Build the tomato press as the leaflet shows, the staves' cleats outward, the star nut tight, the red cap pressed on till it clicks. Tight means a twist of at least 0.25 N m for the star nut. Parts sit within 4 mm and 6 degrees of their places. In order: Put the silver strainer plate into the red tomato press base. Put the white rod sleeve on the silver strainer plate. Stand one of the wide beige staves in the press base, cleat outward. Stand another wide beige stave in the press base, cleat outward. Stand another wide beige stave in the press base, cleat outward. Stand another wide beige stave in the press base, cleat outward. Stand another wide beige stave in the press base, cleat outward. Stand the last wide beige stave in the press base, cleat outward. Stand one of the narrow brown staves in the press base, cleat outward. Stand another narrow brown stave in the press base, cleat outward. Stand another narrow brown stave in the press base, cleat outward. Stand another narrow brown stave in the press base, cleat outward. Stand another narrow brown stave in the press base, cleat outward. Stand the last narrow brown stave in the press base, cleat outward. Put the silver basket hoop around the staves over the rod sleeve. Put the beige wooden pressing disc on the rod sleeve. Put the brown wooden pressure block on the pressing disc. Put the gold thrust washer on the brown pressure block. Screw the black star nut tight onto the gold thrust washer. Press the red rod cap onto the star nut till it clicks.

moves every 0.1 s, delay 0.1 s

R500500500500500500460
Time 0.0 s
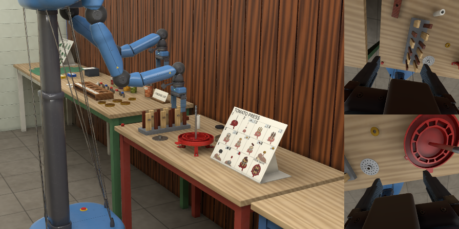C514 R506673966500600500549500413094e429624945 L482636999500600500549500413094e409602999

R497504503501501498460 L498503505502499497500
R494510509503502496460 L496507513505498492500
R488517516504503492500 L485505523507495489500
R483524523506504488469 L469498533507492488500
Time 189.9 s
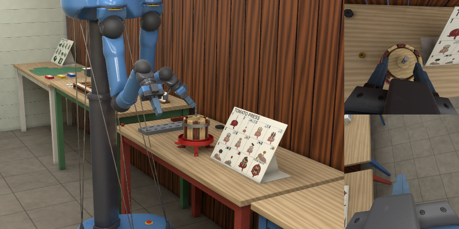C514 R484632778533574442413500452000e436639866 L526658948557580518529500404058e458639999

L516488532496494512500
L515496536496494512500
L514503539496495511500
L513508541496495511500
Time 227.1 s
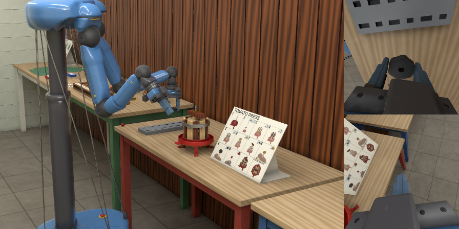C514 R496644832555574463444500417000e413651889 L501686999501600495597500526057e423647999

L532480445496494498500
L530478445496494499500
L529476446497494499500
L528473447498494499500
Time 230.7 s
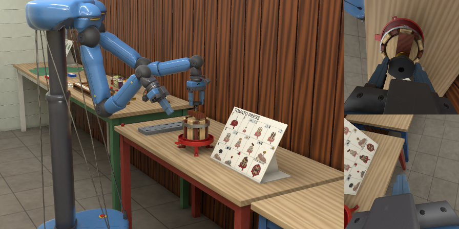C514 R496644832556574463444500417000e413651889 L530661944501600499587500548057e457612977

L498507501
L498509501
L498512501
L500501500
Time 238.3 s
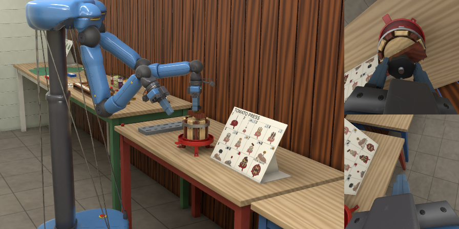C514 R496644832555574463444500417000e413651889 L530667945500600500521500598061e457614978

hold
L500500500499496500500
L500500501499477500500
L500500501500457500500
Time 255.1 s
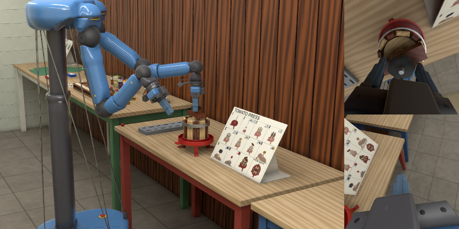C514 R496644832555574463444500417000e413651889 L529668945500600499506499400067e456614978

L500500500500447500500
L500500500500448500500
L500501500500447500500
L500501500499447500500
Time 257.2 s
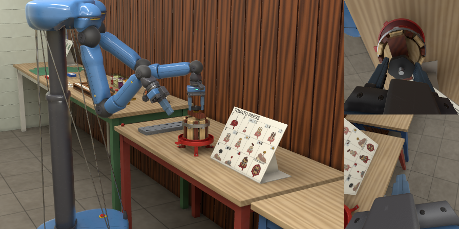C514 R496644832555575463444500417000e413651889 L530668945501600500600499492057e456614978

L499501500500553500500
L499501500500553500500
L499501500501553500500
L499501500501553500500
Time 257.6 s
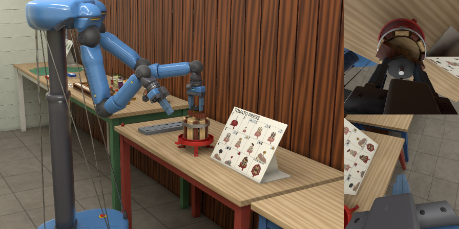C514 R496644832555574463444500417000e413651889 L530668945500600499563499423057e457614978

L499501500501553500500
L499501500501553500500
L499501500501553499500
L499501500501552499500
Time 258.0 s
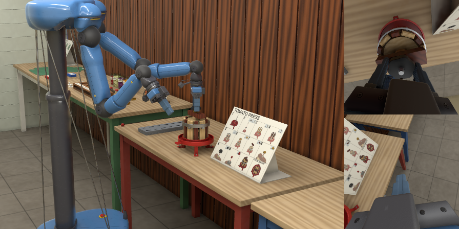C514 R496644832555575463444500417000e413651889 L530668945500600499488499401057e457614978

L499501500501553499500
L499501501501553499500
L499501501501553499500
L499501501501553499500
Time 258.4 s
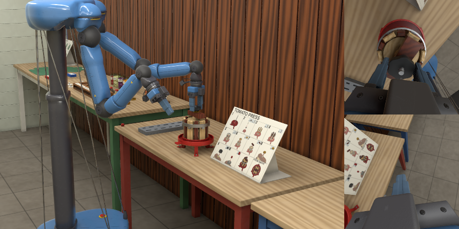C514 R496644832555575463444500417000e413651889 L530668945500600499420499440057e457614978

L499501500501553499500
L499501501501553499500
L499501501501553498500
L499501501501553498500
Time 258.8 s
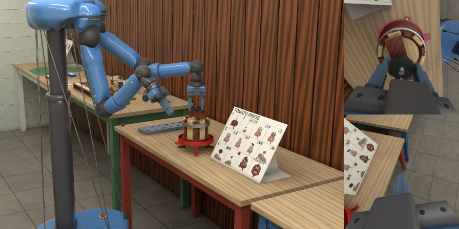C514 R496644832555575463444500417000e413651889 L530668945499600499401499516057e457613978

L499501500500552498500
L499501500500552498500
L499501500500553498500
L499501500499553499500
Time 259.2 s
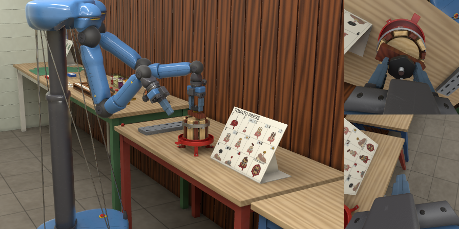C514 R496644832555575463444500417000e413651889 L530668945500600500443500582057e457613977

L499501500499553499500
L499501500499553499500
L499501500499545499500
L499501500499524500500
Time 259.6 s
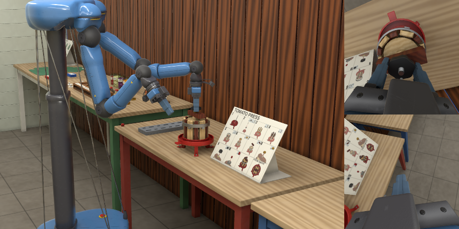C514 R496644832555575463444500417000e413651889 L530668945500600500515500599057e457614978

L499501500499507500500
hold
hold
L499501500499499500510
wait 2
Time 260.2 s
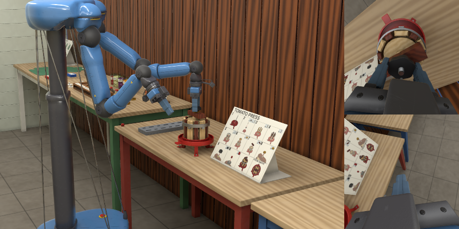C514 R496644832555575463444500417000e413651889 L530668945500600500521500598057e457614978

L499500500499500500500
L500499500499493500500
L500500500500475500500
L500501500500460500500
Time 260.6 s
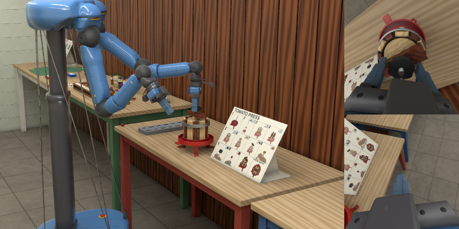C514 R496644832556574463444500417000e413651889 L529668945500600499512501599067e456614978

L500501500500455500500
L500500500500454500500
L500500500499454500500
L500500500499455500500
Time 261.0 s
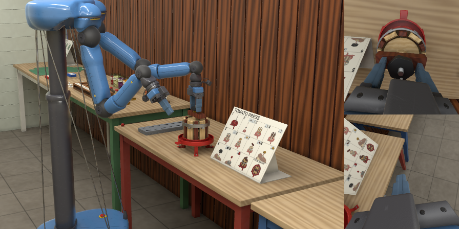C514 R496644832555574463444500417000e413651889 L529668945500600500446500584067e456614978

L500501501500455500500
L500500500500454500500
L500501500500454500500
L500501500500454501500
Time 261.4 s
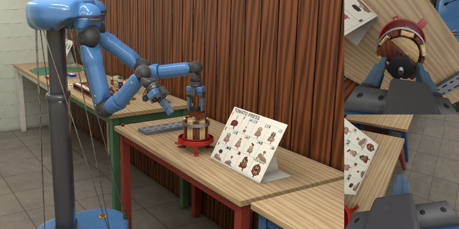C514 R496644832555574463444500417000e413651889 L530668945501600499405501530067e456614978

L500500500500454501500
L500500500500462500500
L499501500500480500500
hold
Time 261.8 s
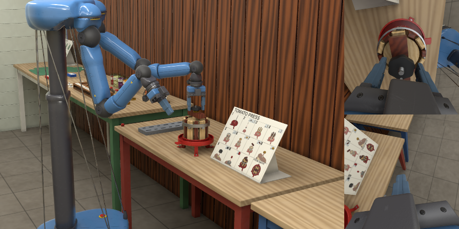C514 R496644832555574463444500417000e413651889 L530668945500600500404500471067e457614978

hold
L500500500500500500460
L500500500500500500460
L500500500500500500460
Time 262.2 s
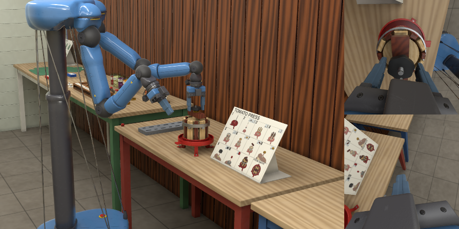C514 R496644832555574463444500417000e413651889 L530668945500600500405500469066e457613978

L500500500500500500460
L499500500500500500490
L499500500500500500490
L499500500500508500490
L499500500500525500500
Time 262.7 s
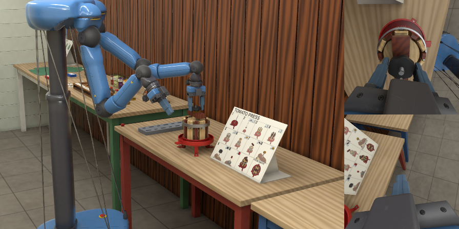C514 R496644832555575463444500417000e413651889 L530668945500600500404500471057e457614978

L499500500500540500500
L499501500500545500500
L499501500500545500500
L499501500500546500500
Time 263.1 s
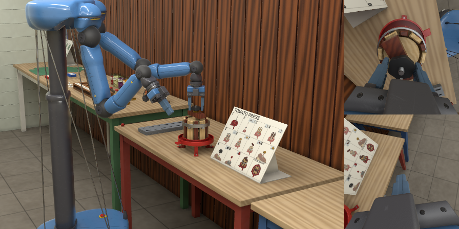C514 R496644832555574463444500417000e413651889 L530668945500600500404500529057e457613978

L499501500500546499500
L499501500500545499500
L499501500500546499500
L499501500500546499500
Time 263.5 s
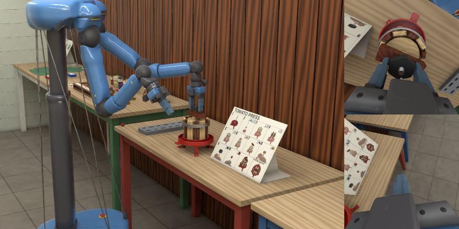C514 R496644832555575463444500417000e413651889 L530668945500600500445500583057e457613978

L499501500500545499500
L499501500500546499500
L499501500500539500500
L499500500500521500500
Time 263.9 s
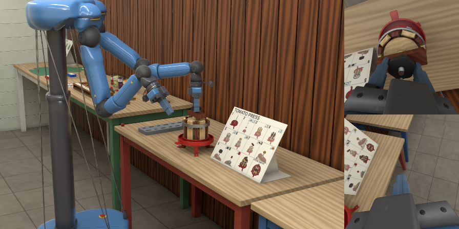C514 R496644832555575463444500417000e413651889 L530668945500600500510500599057e457613978

hold
hold
L499500500500500500510
hold
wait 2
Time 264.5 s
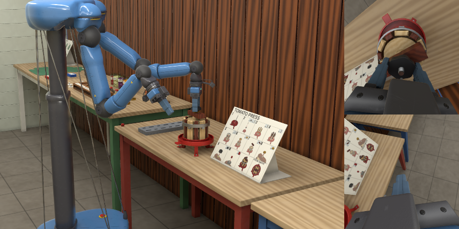C514 R496644832555575463444500417000e413651889 L530668945500600499521500598057e457614978

hold
hold
L500501501500498500500
L500501501500484500500
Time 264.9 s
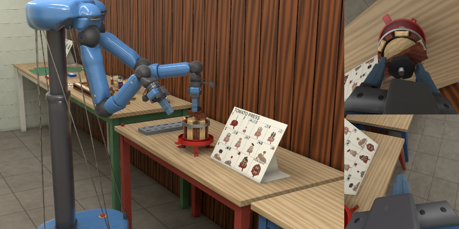C514 R496644832556574463444500417000e413651889 L530668945500600500521500598067e457614978

L500501500500466500500
L500500500500457500500
L499500500500455500500
L499500500500454500500
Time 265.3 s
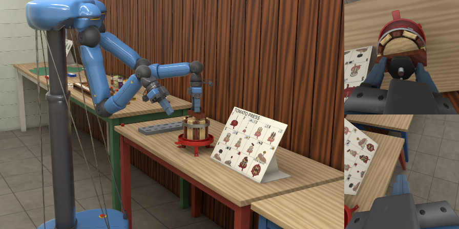C514 R496644832555574463444500417000e413651889 L530668945500600500470500595067e456614978

L500501500500454500500
L500500500500454500500
L500500500499454500500
L500501500499455500500
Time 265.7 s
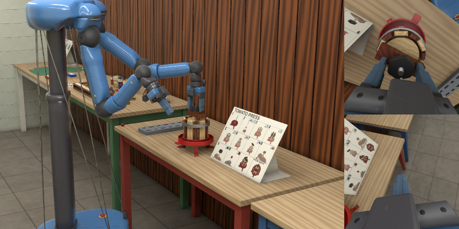C514 R496644832555574463444500417000e413651889 L530668945500600500416501554067e456614978

L500501500500455500500
L500500500500454500500
L499500500500455500500
L499501500500470501500
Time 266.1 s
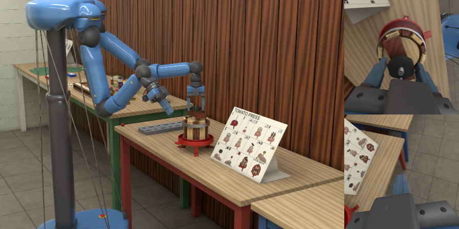C514 R496644832555574463444500417000e413651889 L530668945501600500401501487067e456614978

L500501500500489500500
L500500500500498500500
L500500500500500500460
L500500500500500500460
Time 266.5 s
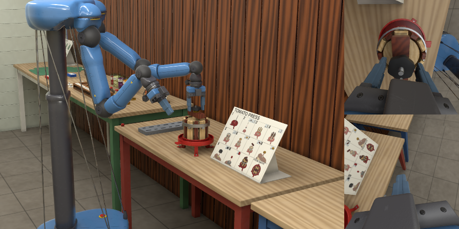C514 R496644832555574463444500417000e413651889 L530668945500600500405500469067e456614978

L500501500500500500460
hold
hold
L499500500500500500490
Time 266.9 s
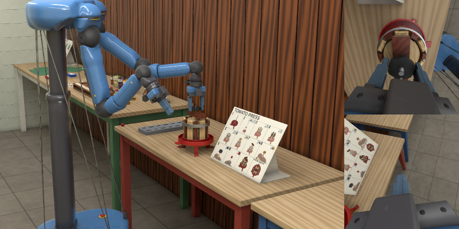C514 R496644832555574463444500417000e413651889 L530668945501600500405500469057e457614978

L499500500500502500490
L499500500500516500490
L499500500500534500500
L499500500500543500500
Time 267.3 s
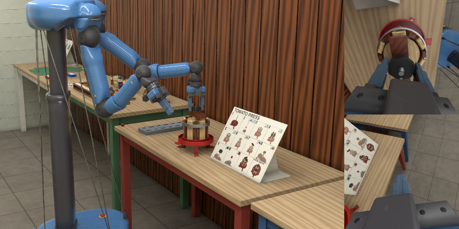C514 R496644832555575463444500417000e413651889 L530668945500600500400500494057e456614978

L499500500500545500500
L499500500500546500500
L499500500500546500500
L499500500500546500500
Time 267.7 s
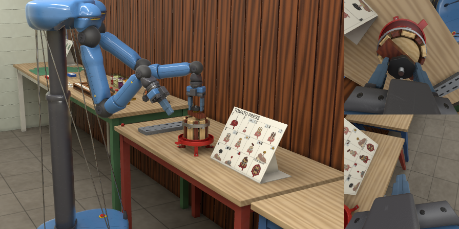C514 R496644832555575463444500417000e413651889 L530668945500600499420501560057e457614978

L499500500500546500500
L499500500500546499500
L499500500500545499500
L499500500500545499500
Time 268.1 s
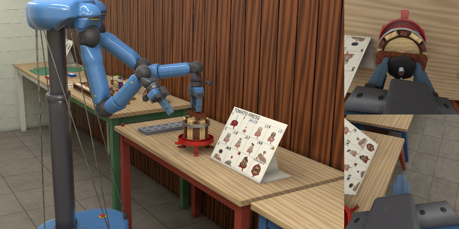C514 R496644832555575463444500417000e413651889 L530668945500600499476501597057e457614978

L499500500500545499500
L499500500500531499500
L499500500500513500500
L499500500500500500500
